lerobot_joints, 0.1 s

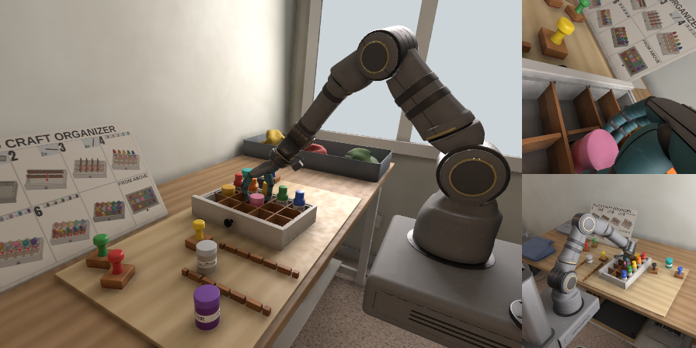R joints -1 35 -22 105 80 39 -110, 537 -57 76, 4 1 -100, 86 50 4, 42, tips 13 13 104, 18 69 105, 3 68 105. Torso joints 507. Base. Camera 121 638 421, 48 -82 -32, -86 -52 4
{"j1.pos": -1.1, "j2.pos": 35.1, "j3.pos": -22.3, "j4.pos": 105.3, "j5.pos": 79.9, "j6.pos": 38.9, "j7.pos": -110.0, "grip.pos": 53, "thumb_x.pos": 13.2, "thumb_y.pos": 13.2, "thumb_z.pos": 104.5, "index_x.pos": 18.5, "index_y.pos": 68.6, "index_z.pos": 105.5, "middle_x.pos": 3.5, "middle_y.pos": 67.8, "middle_z.pos": 105.1, "t1.pos": 507.0, "forward.pos": 0.0, "left.pos": 0.0, "turn_left.pos": 0.0}

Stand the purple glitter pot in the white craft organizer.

{"j1.pos": -4.0, "j2.pos": 30.4, "j3.pos": -23.2, "j4.pos": 107.8, "j5.pos": 76.6, "j6.pos": 38.0, "j7.pos": -105.9, "grip.pos": 68, "thumb_x.pos": 13.2, "thumb_y.pos": 5.7, "thumb_z.pos": 104.4, "index_x.pos": 17.5, "index_y.pos": 72.6, "index_z.pos": 105.5, "middle_x.pos": 3.5, "middle_y.pos": 72.8, "middle_z.pos": 105.1, "t1.pos": 507.0, "forward.pos": 0.1, "left.pos": 0.1, "turn_left.pos": 0.0}
